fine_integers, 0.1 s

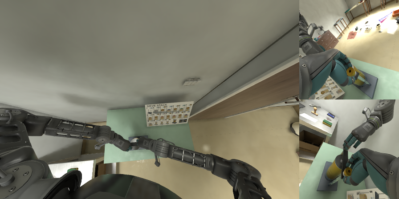R 168 43 1065, 0 1 -100, 3 100 1, 32, tips 15 24 124, 24 71 125, 6 70 124, -10 42 56. L 129 170 1064, 1 0 -100, 30 95 0, 32, tips 16 -24 124, 24 -71 125, 7 -71 125, -10 -42 56. Base. Head 14 69. Camera 214 14 1847, 35 9 -93, 25 -97 0
16774,4251,106475,-471,-31373,-83,3203,1485,2359,12415,2409,7120,12548,566,7006,12397,-987,4228,5621,12876,17015,106449,4734,30952,-15,3195,1580,-2375,12378,2386,-7074,12530,679,-7066,12508,-992,-4233,5627,0,0,0,2485,12000

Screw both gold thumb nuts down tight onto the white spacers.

16753,4256,106475,4156,-30985,-169,3299,1490,2342,12417,2407,7128,12546,566,7084,12475,-990,3976,6157,12779,16995,106449,243,31310,8,3267,1539,-2365,12381,2385,-7081,12528,676,-7061,12504,-992,-4033,6427,1,17,0,2483,12000
